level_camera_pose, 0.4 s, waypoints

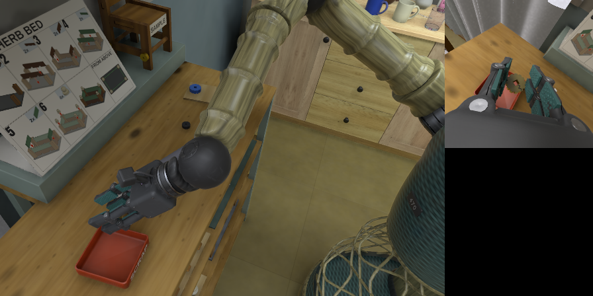R -176 554 359, -77 63 -4, -5 0 100, 38. Camera 686, 5 71 70, 100 -8 0
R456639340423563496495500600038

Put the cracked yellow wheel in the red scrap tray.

R451649333422562495494500600032
